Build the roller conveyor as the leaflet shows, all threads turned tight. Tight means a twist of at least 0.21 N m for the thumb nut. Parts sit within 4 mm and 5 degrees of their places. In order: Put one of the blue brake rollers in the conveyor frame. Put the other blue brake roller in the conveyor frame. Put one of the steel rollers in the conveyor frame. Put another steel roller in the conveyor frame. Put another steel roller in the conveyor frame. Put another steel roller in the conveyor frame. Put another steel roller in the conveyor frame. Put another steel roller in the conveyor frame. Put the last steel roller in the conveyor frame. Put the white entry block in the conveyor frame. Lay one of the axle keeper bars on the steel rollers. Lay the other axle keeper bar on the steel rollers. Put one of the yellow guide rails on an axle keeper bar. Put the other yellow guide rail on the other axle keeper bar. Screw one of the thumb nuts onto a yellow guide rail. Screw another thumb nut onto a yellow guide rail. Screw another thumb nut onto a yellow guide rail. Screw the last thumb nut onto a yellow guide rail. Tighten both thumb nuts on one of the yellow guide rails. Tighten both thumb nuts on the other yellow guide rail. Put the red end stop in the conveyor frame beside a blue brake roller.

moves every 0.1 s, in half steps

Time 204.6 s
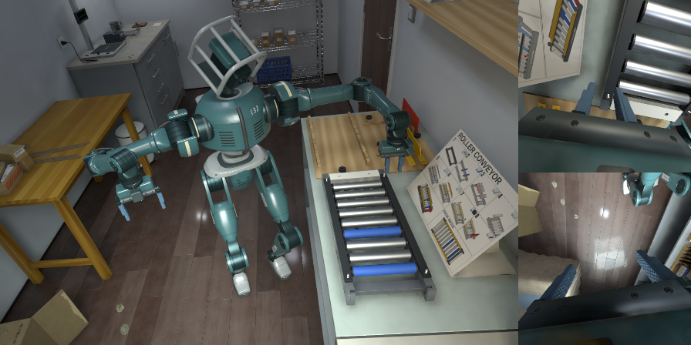C537 R385695467501600499593500537110e334671514 L607713519504600500400504502034e590662594

L517494628
L518494627503500503500
Re501500499 L524494627e457516596
L530492625e453518588
L534492623e451518580
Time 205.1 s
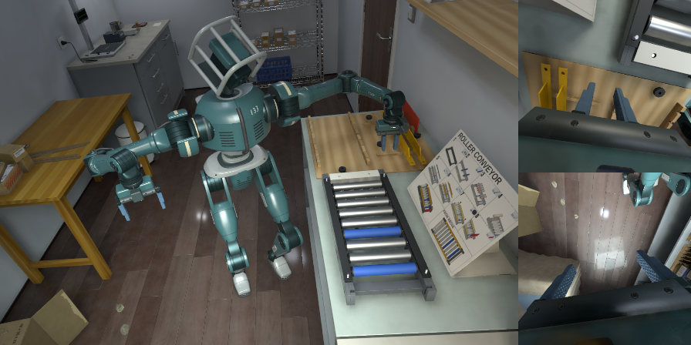C537 R385694467501600499593500537110e334671514 L613711553502600500400502502034e580665621

L541492619e453514567
L547494617501498501500e461514549
L554492616
L557492616
L558492612500500500500
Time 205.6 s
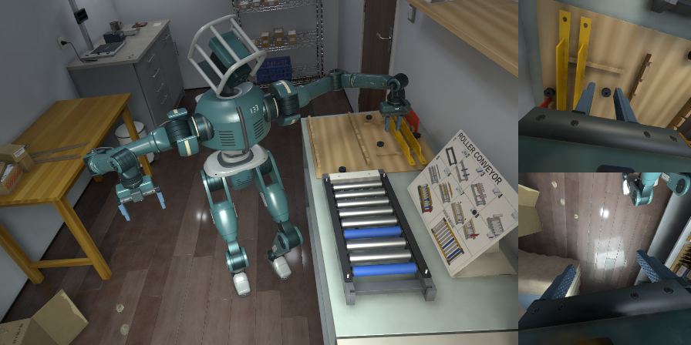C537 R385694467501600499593500537110e334670514 L626709584501600501400501501034e570668634

L561492612
L556494603e500498503
L550494590e503500497
L539494573e507500493
L530494551
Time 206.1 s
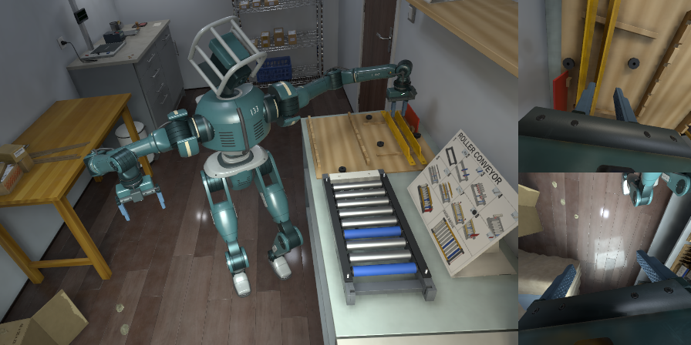C537 R385694467501600499593500537110e334670514 L638707608501600501400501501034e569667635

L518498529
L509500513501500501500
hold
hold
hold
